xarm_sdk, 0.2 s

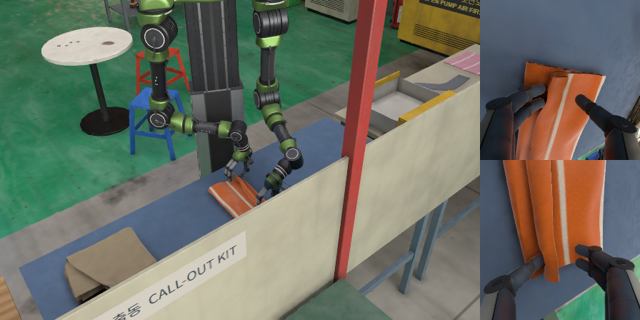R 213 23 47, 24 -39 -89, 35 -82 45, 45, tips 0 -32 145, 12 31 146, -12 31 146. L 422 112 47, 18 -42 -89, 47 -76 45, 46, tips 0 32 145, 12 -31 147, -12 -31 146. Base. Camera 1834 -191 1367, -79 12 -60, 18 98 -4
right.set_servo_cartesian([213.1, 22.6, 47.2, 153.2, -3.5, 24.9])
right.set_gripper_position(305)
right.move_thumb(0.0, -31.8, 145.4)
right.move_index(11.5, 30.7, 146.4)
right.move_middle(-11.5, 30.6, 146.3)
left.set_servo_cartesian([422.4, 111.6, 47.0, 153.3, 3.6, 30.1])
left.set_gripper_position(308)
left.move_thumb(0.0, 31.9, 145.3)
left.move_index(11.5, -31.0, 146.7)
left.move_middle(-11.5, -30.8, 146.2)
base.move(0.0, 0.0, 0.0)

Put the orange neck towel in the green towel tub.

right.set_servo_cartesian([212.9, 23.2, 49.9, 153.2, -3.4, 24.9])
right.set_gripper_position(303)
right.move_thumb(0.0, -32.0, 145.3)
right.move_index(11.5, 31.0, 146.3)
right.move_middle(-11.5, 30.9, 146.2)
left.set_servo_cartesian([421.8, 112.5, 49.4, 153.3, 3.6, 30.0])
left.set_gripper_position(306)
left.move_thumb(0.0, 31.5, 145.2)
left.move_index(11.5, -30.3, 146.7)
left.move_middle(-11.5, -31.7, 146.3)
base.move(-0.1, 0.0, 0.0)
